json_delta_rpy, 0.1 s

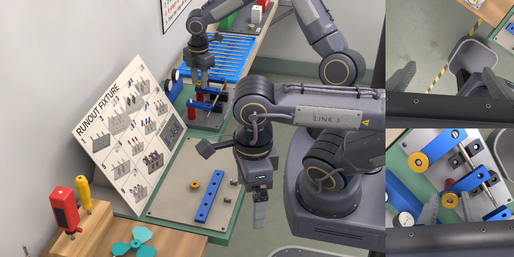R 520 -308 901, 0 0 -100, -85 53 0, 37. L 210 414 1110, 0 0 -100, 42 -91 0, 110. Base. Camera 102 1078 1775, 25 -76 -59, -96 -28 -4

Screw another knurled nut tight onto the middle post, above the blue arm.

{"right": {"position": {"x": -0.2, "y": 0.2, "z": -0.3}, "rotation": {"roll": 0.0, "pitch": 0.0, "yaw": 12.2}}}
